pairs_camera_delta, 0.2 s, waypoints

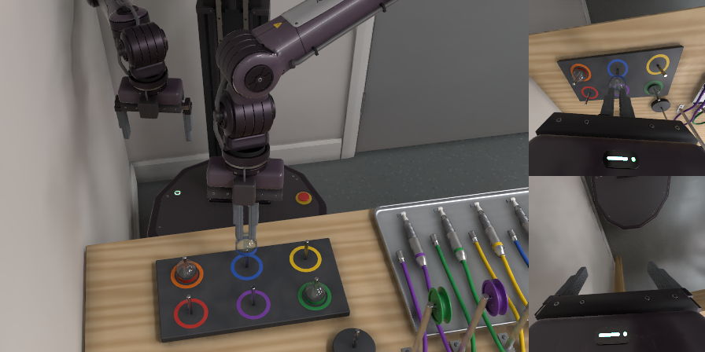R -207 -84 1303, 0 67 74, 100 4 -3, 110. L -29 84 1052, -2 84 54, 100 4 -3, 9. Camera 947, 0 -67 -74

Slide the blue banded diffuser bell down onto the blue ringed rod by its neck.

R: position x=+0 y=+0 z=+0 rotation rx=-0.1 ry=+0.0 rz=+0.0 | L: position x=+0 y=+2 z=+3 grip=-2
